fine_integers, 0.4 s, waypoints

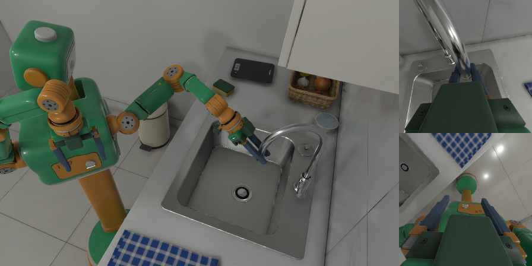R 223 44 1188, 0 0 -100, 0 -100 0, 80. L 338 548 1084, 58 50 -64, 65 -76 0, 23. Camera 754 131 1820, -60 27 -75, 40 92 1
22341,4429,118810,31415,15,-49,8000,33811,54821,108382,-24517,-8946,-11375,2304

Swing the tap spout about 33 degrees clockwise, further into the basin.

22365,4431,118821,31426,14,-17,8000,33565,54928,108230,-24503,-8784,-11357,4597
